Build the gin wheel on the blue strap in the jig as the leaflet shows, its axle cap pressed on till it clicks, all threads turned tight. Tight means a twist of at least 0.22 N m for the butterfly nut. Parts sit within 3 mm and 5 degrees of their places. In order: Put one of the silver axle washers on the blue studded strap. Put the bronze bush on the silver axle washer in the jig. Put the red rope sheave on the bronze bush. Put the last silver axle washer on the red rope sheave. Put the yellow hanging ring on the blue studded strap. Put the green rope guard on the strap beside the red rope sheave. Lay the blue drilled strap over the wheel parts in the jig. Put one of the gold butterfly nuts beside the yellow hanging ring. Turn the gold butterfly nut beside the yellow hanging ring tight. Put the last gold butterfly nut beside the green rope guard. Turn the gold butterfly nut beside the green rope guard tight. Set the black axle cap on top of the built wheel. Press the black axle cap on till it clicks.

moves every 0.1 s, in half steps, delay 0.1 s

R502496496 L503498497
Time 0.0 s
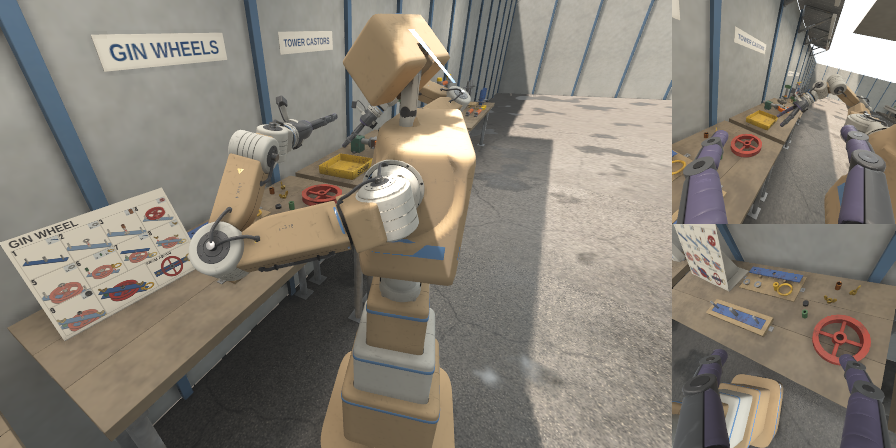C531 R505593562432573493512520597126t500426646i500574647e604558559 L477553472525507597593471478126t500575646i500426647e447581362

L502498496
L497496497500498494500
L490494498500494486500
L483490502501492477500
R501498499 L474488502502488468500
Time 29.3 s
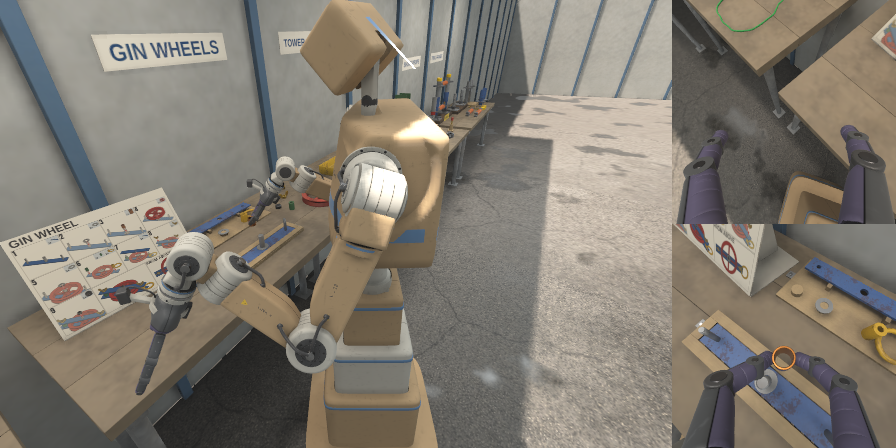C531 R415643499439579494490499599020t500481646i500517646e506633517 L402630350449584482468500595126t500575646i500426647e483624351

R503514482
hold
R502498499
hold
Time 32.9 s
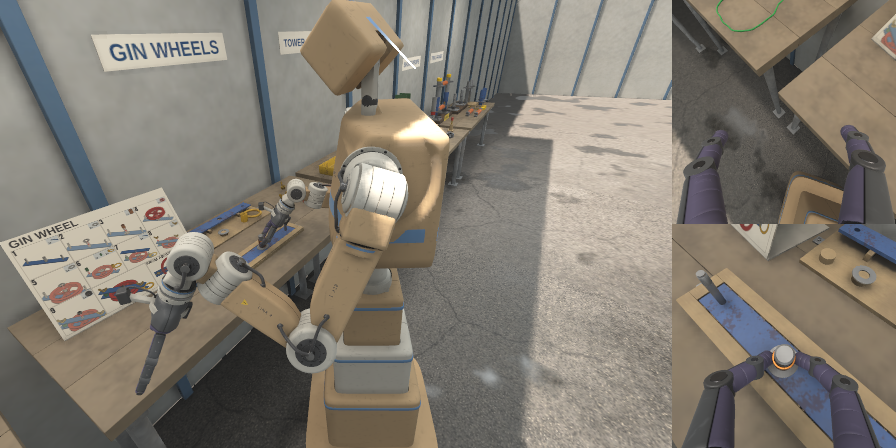C531 R423662495440579490482499598022t500480646i500519647e523633513 L402630350449584482468500595126t500575646i500426647e483624351

Rt500494500i500506500
Rt500497500
Ri500503500
hold
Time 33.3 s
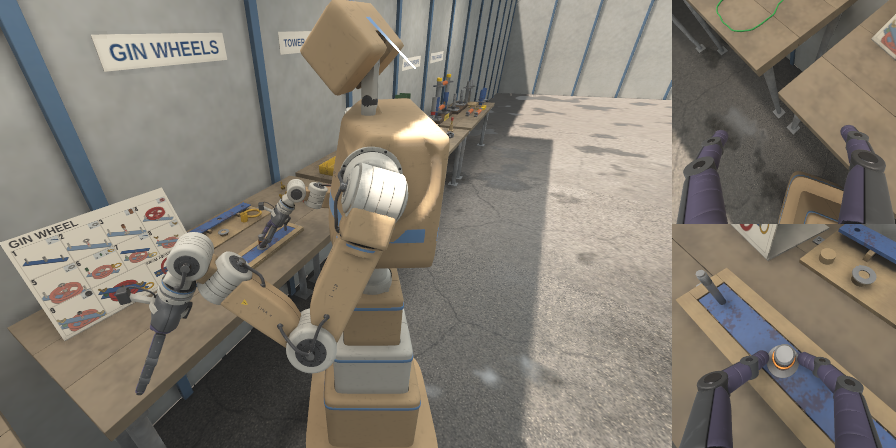C531 R423662495440579490482499598034t500474646i500524647e523633513 L402630350449584482468500595126t500575646i500426647e483624351

hold
R500472500
R501446502
R503428510499502498500
R500426521499506498500e468502488
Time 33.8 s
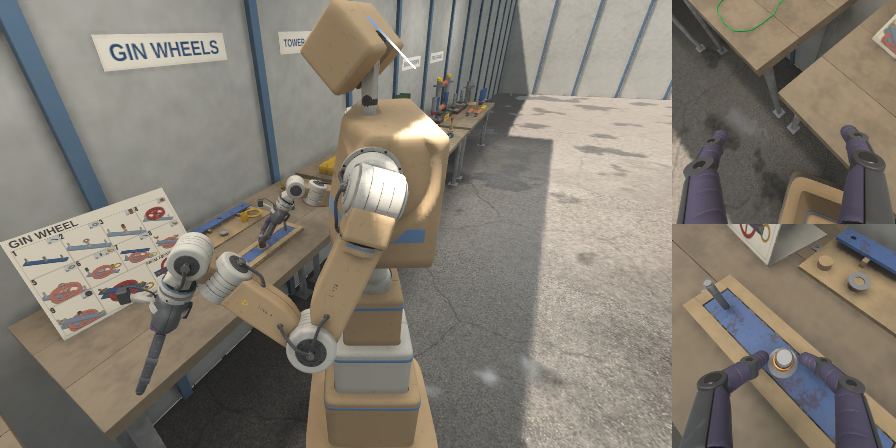C531 R423657495440579490482499598034t500474646i500525647e521633515 L402630350449584482468500595126t500575646i500426647e483624351

R498442545499520498500
R497468571499534498500t500494500i500505500
R495486600499546498500t500486500i500514500
R494492619499554498500
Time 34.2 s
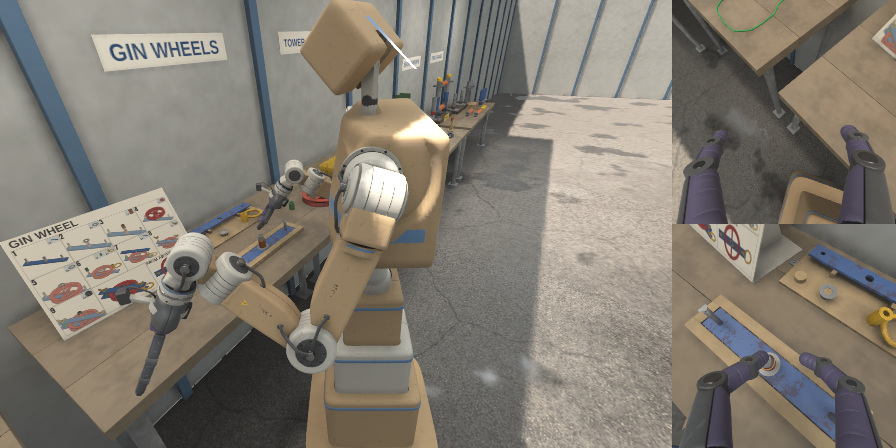C531 R422646503440580497495500600037t500473646i500526647e515633519 L402630350449584482468500595126t500575646i500426647e484624351

R498494626499556498500
R503494627499556498500
R512494627501552497500
R521494626501548497500
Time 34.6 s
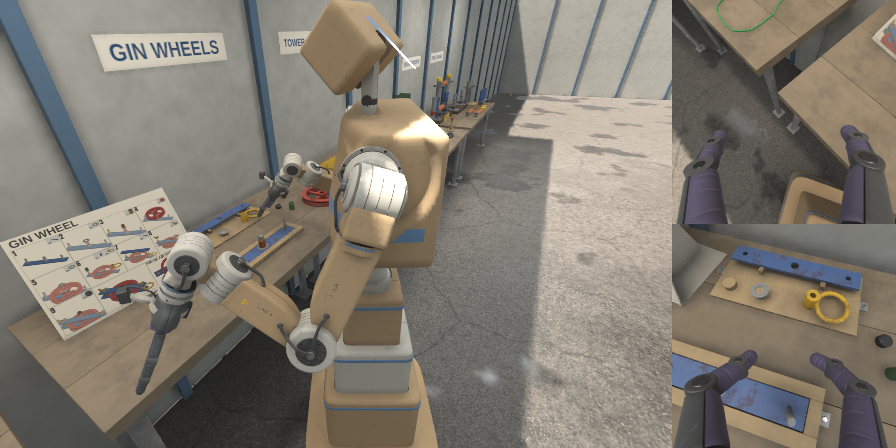C531 R422645529444581518532501595061t500461646i500539647e513630533 L402630350449584482468500595126t500575646i500426647e484624351

R533494626500544496500
R541494624498538497500
R547494618501534497500
R550494612501534497500
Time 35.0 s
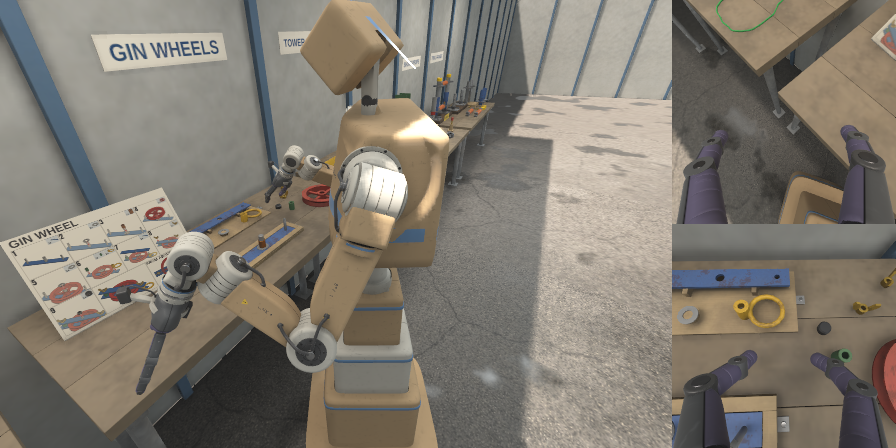C531 R428644555454582533560501580062t500461646i500539647e514629537 L402630351449584482468500595126t500575646i500426647e484624351

R544494593501528497500
R531496567501520497500
R518496536502510499500
hold
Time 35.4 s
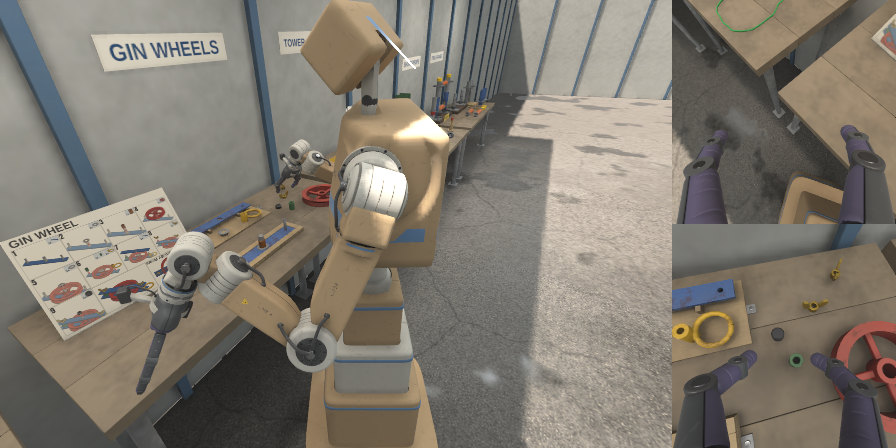C531 R436644574462583540574501567062t500461646i500539647e515628538 L402630351449584482468500595126t500575646i500426647e484624351

R503498501
R502498499502500499500
hold
hold
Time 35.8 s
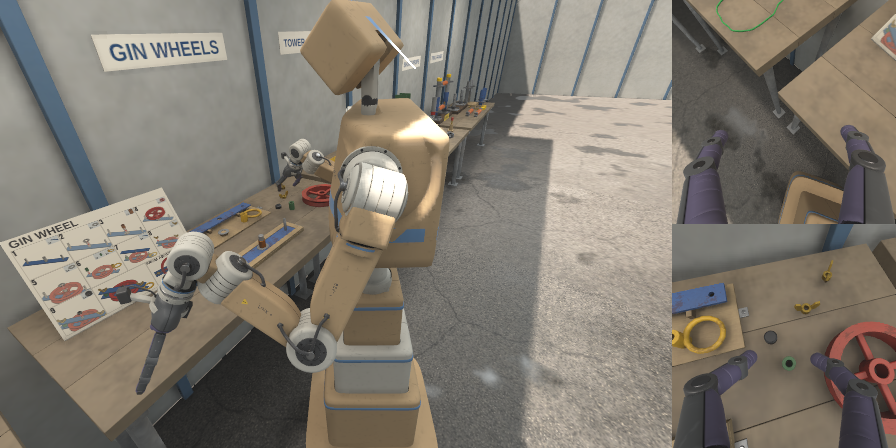C531 R437644576463583542575500566062t500461646i500539647e516628539 L402630351449584482468500595126t500575646i500426647e484624351

hold
hold
hold
R501498497
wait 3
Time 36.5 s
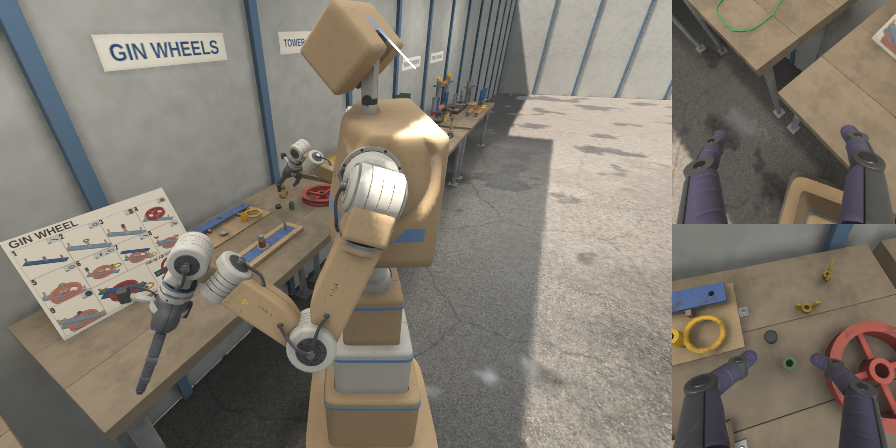C531 R437644576463583542575500566062t500461646i500539647e516628539 L402630351449584482468500595126t500575646i500426647e484624351

B496499500
B484497499
B470494498
B463493498
B469494498
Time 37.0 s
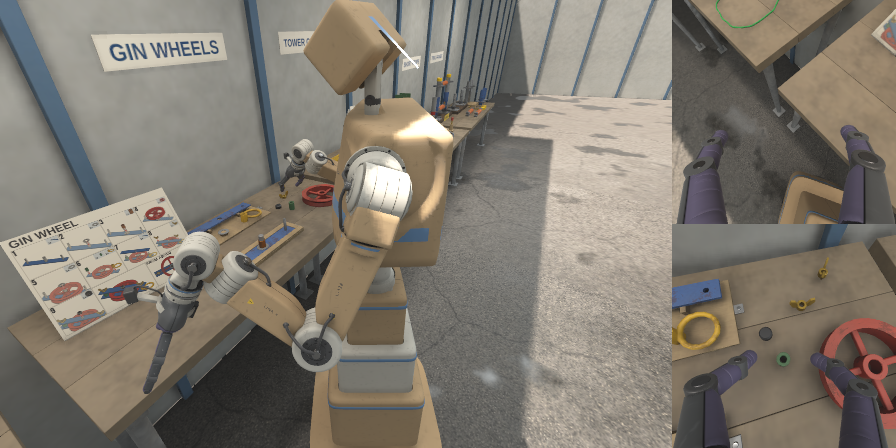C531 R442644577464583542576500566062t500461646i500539647e522628540 L407631352449584482468500595126t500575646i500426647e490624352

B483497499
hold
hold
hold
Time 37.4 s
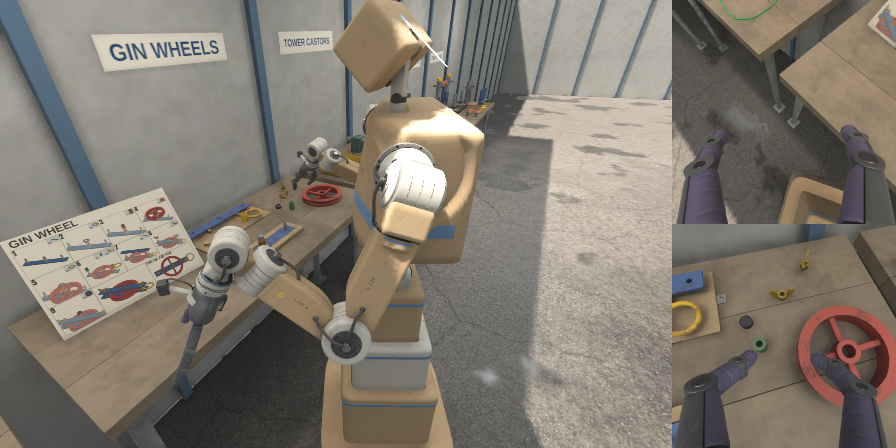C531 R453644579463583542576500565062t500461646i500539647e531628542 L417630354448584482468500595126t500575646i500426647e497624354

hold
hold
R513498511500512500500 L504496500
R519500526500524500500
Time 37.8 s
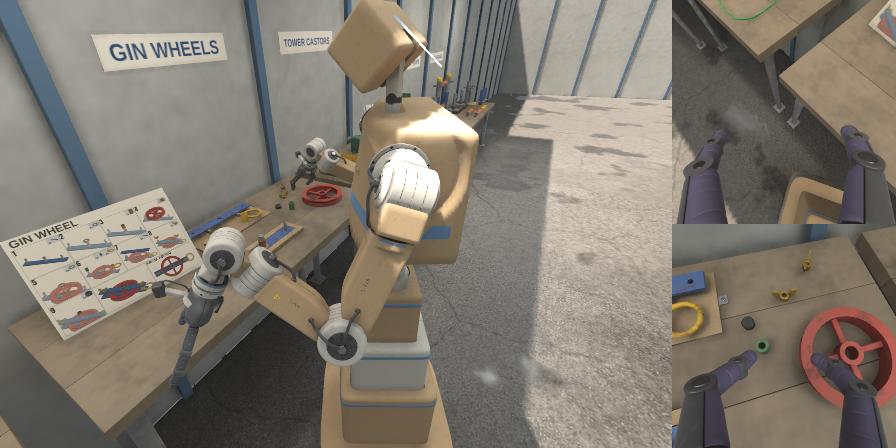C531 R452644579464583542576500565062t500461646i500539647e531628541 L416630354448584483468500595126t500575646i500426647e497624354

R533500541500540500500
R544502553500550500500
R556502565500556500500
R560504572500554500500
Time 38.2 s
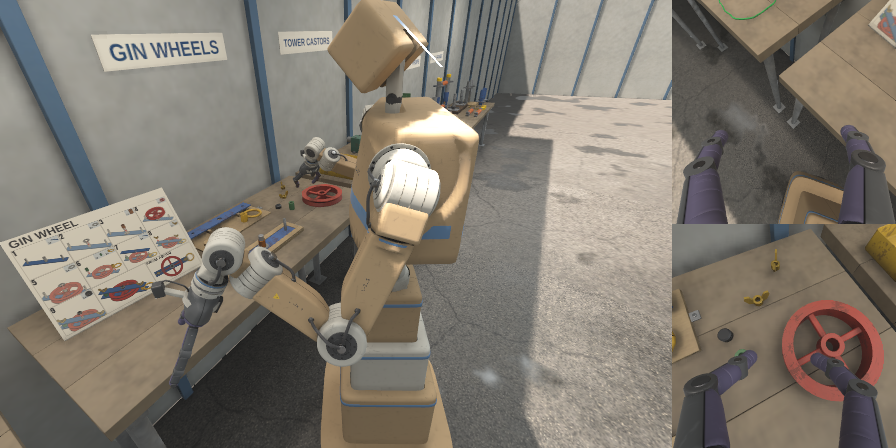C531 R458644587475583550590500544062t500461646i500539647e534623551 L416630354448584483468500595126t500575646i500426647e497624354

R560510572500548500500
R554518566500540500500
R539534544500524500500
R524546525
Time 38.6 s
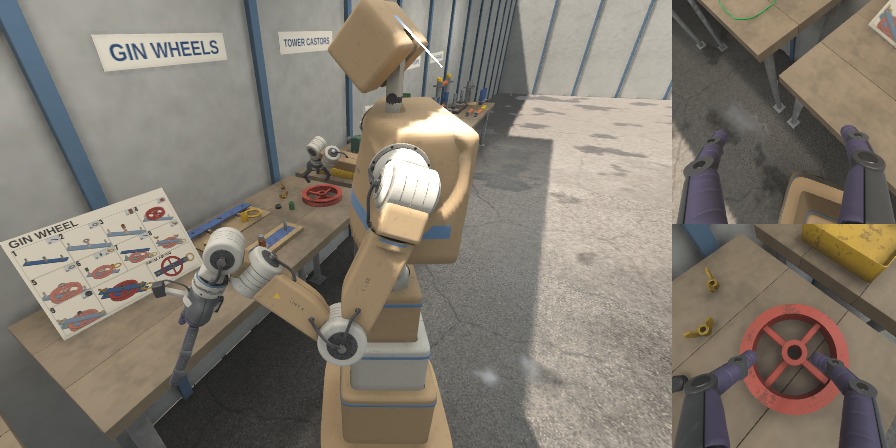C531 R470647601493583555599500512062t500461646i500539647e536619557 L416630354448584483468500595126t500575646i500426647e497624354

R511534507
hold
hold
hold
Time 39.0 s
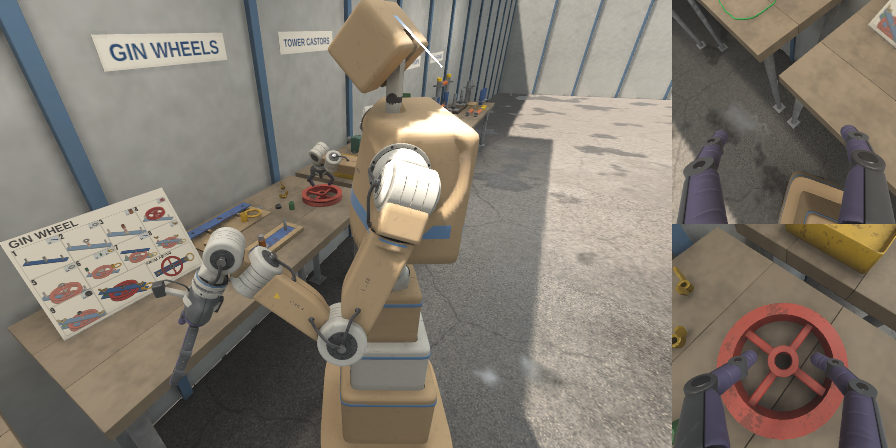C531 R473654605496583555600500507062t500461646i500539647e538620555 L416630354448584482468500595126t500575646i500426647e497624354

R502512499
R500528500
R502538499
R502540499
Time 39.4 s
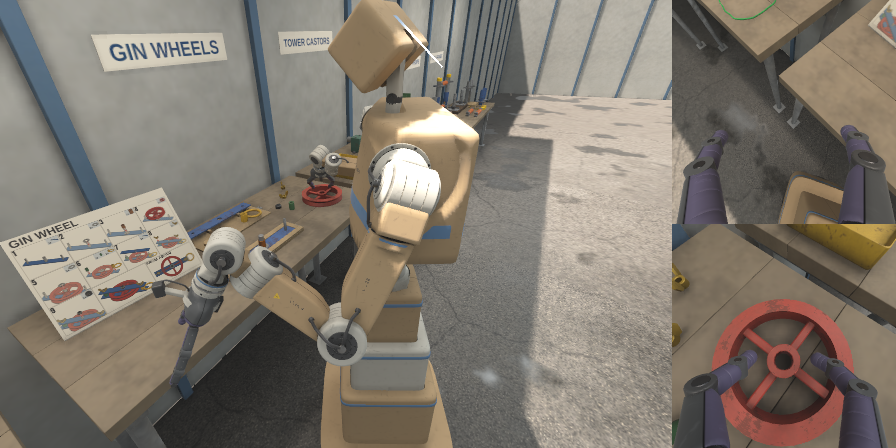C531 R473658605496583555600500507062t500461646i500539647e539621554 L416630354448584482468500595126t500575646i500426647e497624354

R502538499
R501532497
R501516497
R502504499
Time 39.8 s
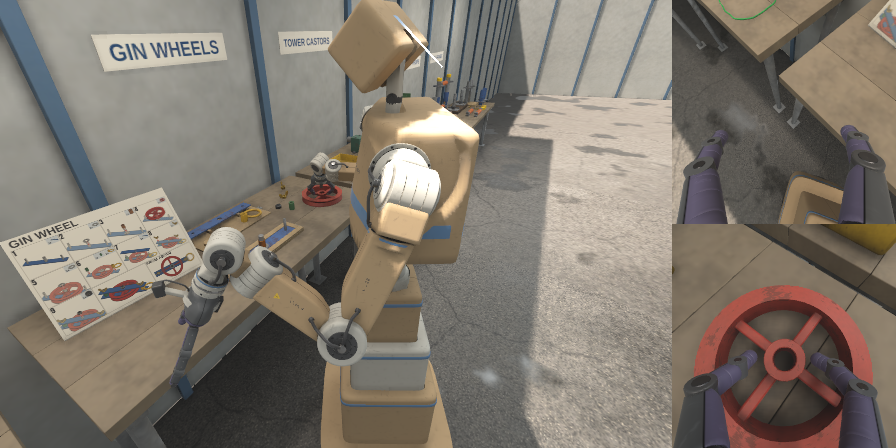C531 R473666605496583555600500507062t500461646i500539647e539622551 L416630354448584482468500595126t500575646i500426647e497624354

hold
Rt500505500i500495500
hold
Rt500505500i500495500
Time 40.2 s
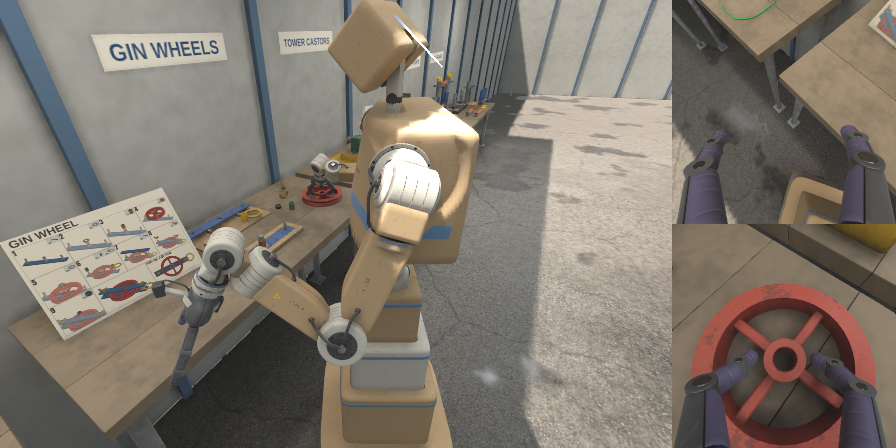C531 R473666605496583555600500508058t500463646i500537647e539623551 L416630354448584482468500595126t500575646i500426647e497624354

Rt500505500i500495500
Rt500505500i500495500
Rt500505500i500494500
Rt500505500i500494500
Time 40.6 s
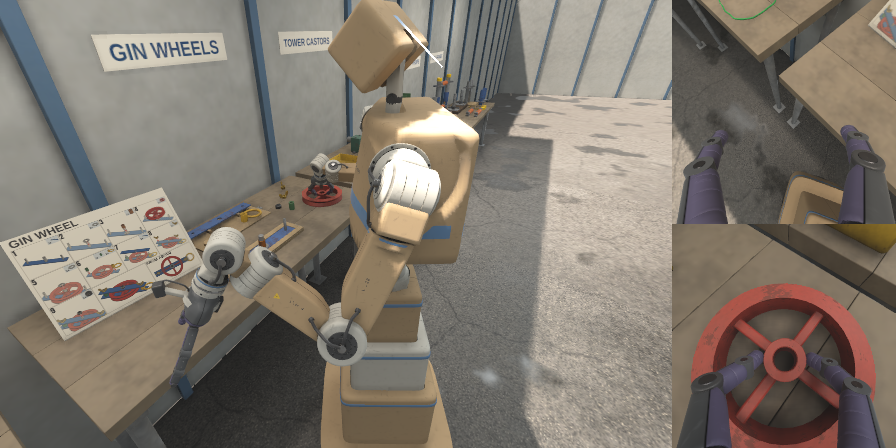C531 R473666605496583555600500508045t500469646i500531647e539623551 L416630354448584482468500595126t500575646i500426647e497624354

Rt500505499i500492498
Rt500517495i500475492
Rt500527489i500461482
Rt500530487i500457479
Rt500531487i500456479
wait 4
R505494497
hold
hold
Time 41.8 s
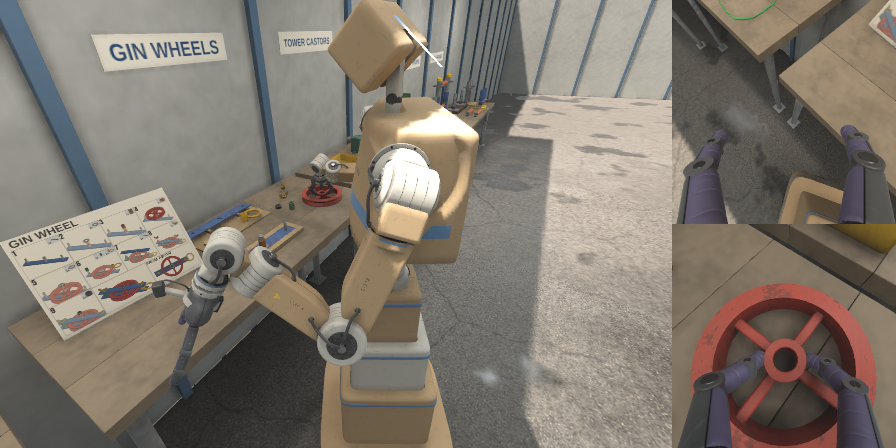C531 R473666605495583555600500508040t500472645i500529646e539623551 L416630354448584482468500595126t500575646i500426647e497624354

hold
R501468497
R501440497
R499406498
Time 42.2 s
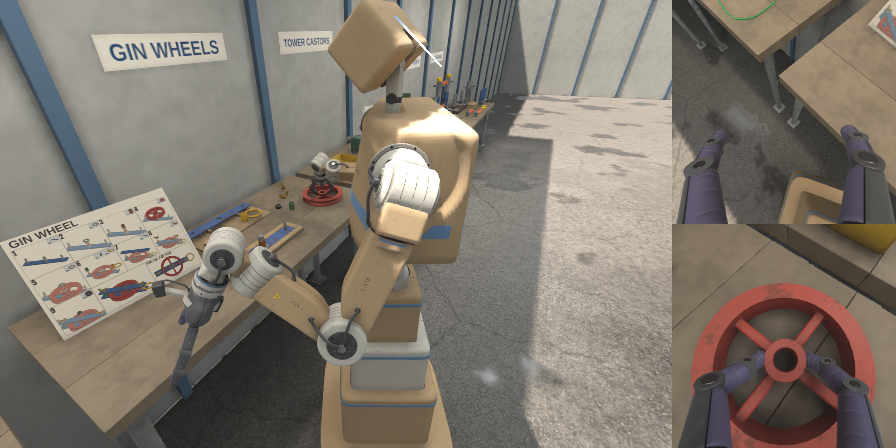C531 R473664605496583555600500508040t500472645i500529646e539622551 L416630354448584482468501595126t500575646i500426647e497624354

R499386494
R491390480502494499500e480482530
R479412464502486499500e478490517
R467446443500476500500e480498505
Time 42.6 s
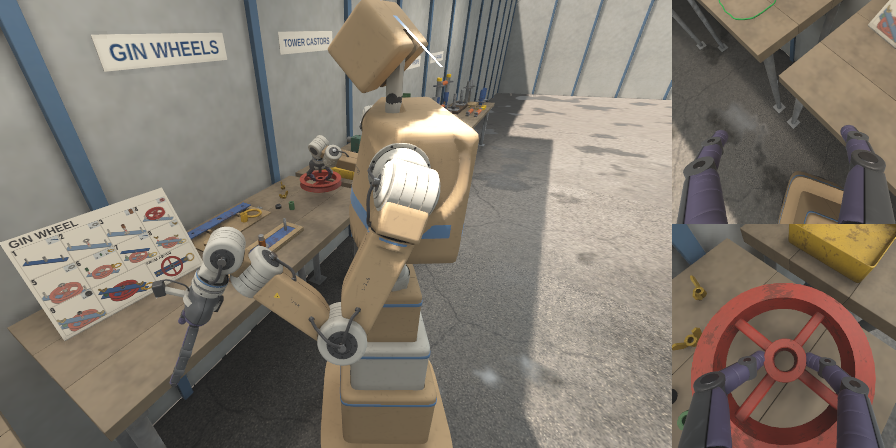C531 R472645602494583555599500510040t500473645i500529646e537619557 L416630354448584482468500595126t500575646i500426647e497624354

R455466427500468500500e482504497
R452484417500462500500e481512488
R446488411500460500500
R445494409500460500500
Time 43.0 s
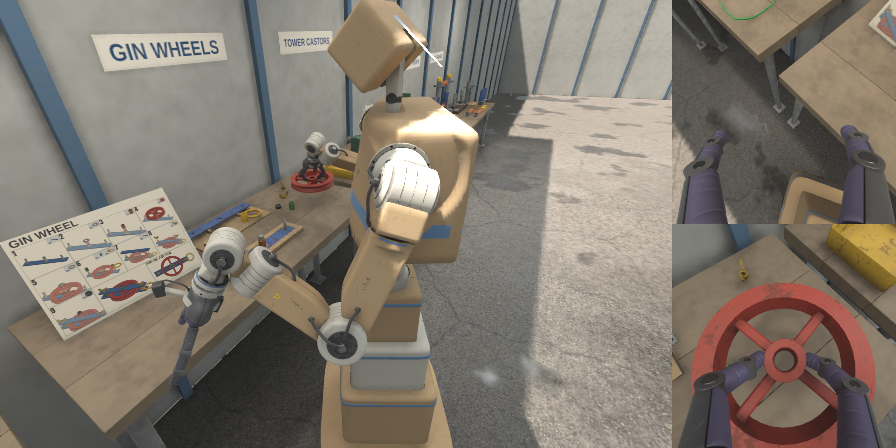C531 R462640588482583553595500533040t500473645i500529646e534619557 L416630354449584482468500595126t500575646i500426647e497624354

R445494409501460502500
R447494408499460503500
R448492410498460501500
R449492407498460501500
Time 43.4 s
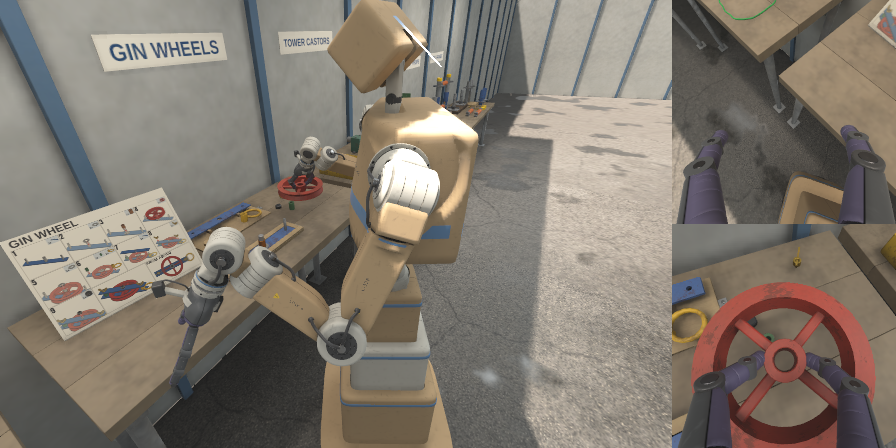C531 R450641570469583546582499557040t500472645i500529646e529622554 L416630354448584482468501595126t500575646i500426647e497624354

R449492407498460501500
R451492408498460501500
R452492405498460501500
R452490401498460501500
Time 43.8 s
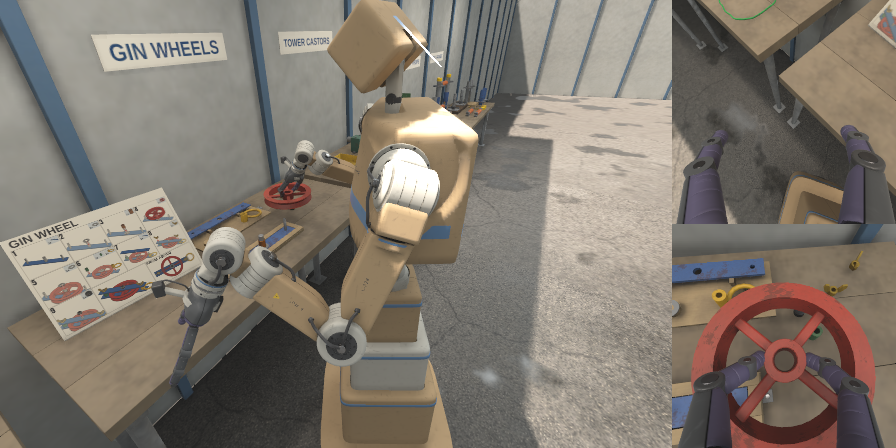C531 R439641551457583535563499578040t500472645i500529646e522625547 L416630354448584482468501595126t500575646i500426647e497624354

R454490400499462503500
R453490395499460503500
R455492399500460500500
R457492398500460500500
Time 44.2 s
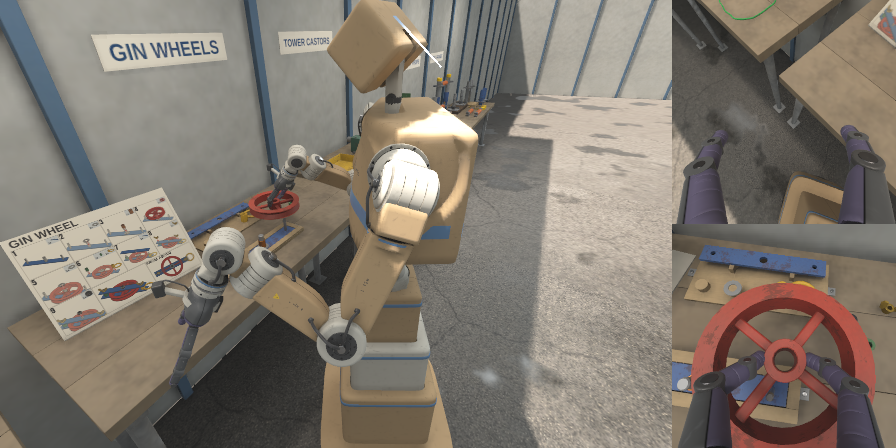C531 R429640530449583522539500592040t500472645i500529646e514627539 L416630354448584482468500595126t500575646i500426647e497624354

R458492400498462501500
R459492397498462501500
R459492401498462501500
R464492410498464501500
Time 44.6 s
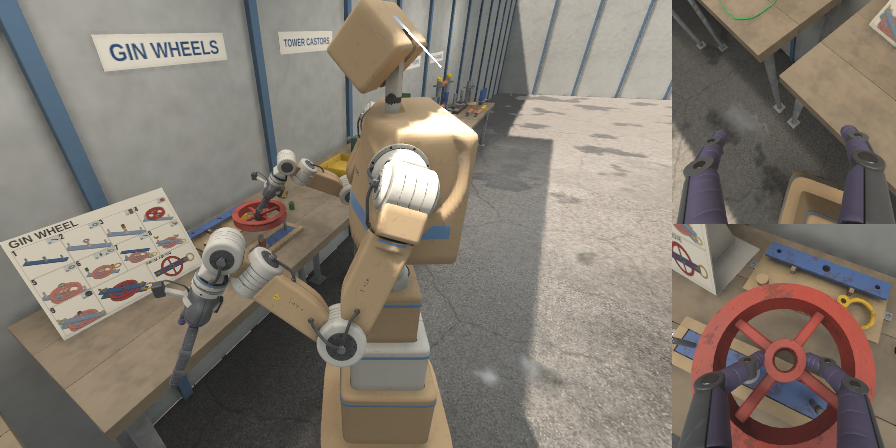C531 R419641509446584507513500599040t500472645i500529646e506628527 L416630354448584482468500595126t500575646i500426647e497624354

R468496421498468501500
R479508443499478503500
R491522468500488500500
R498516489500494500500
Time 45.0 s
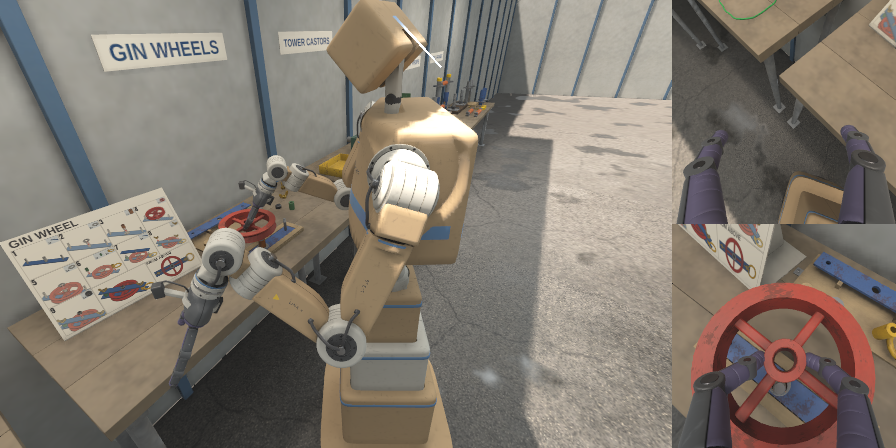C531 R412643495445583497494500600040t500472645i500529646e501627516 L416631353448584483468500595126t500575646i500426647e497624354

hold
hold
R505492501
R508494502
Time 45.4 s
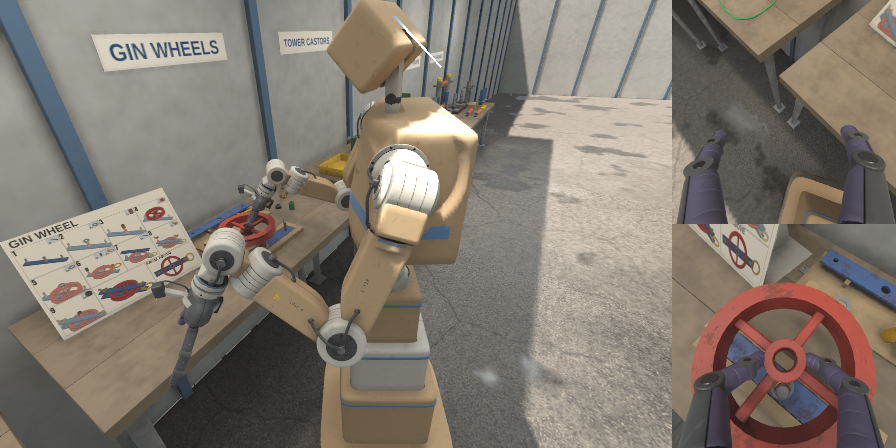C531 R412645494445583495492500600040t500472645i500529646e502627515 L416630354448584483468500595126t500575646i500426647e497624354

R527496503
R544498504501500497500
R550498503
R543500503
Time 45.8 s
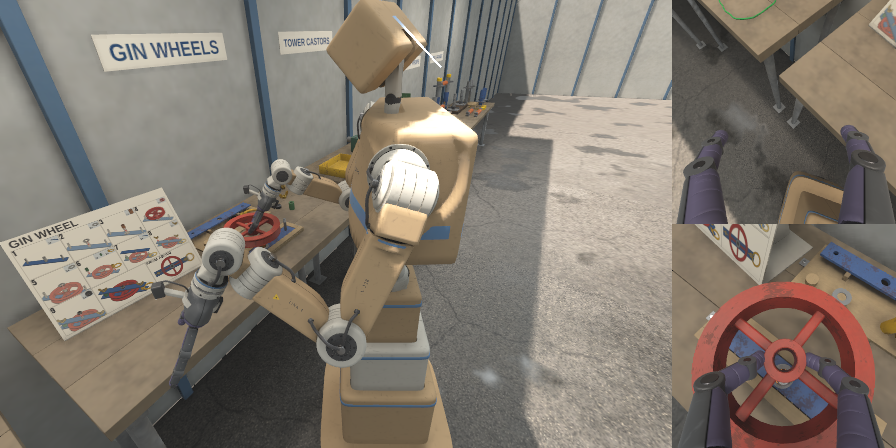C531 R418645494446584495492500600040t500472645i500529646e505629516 L416630354448584483468500595126t500575646i500426647e497624354

R530502504
R517502502
R507504500
R504510500
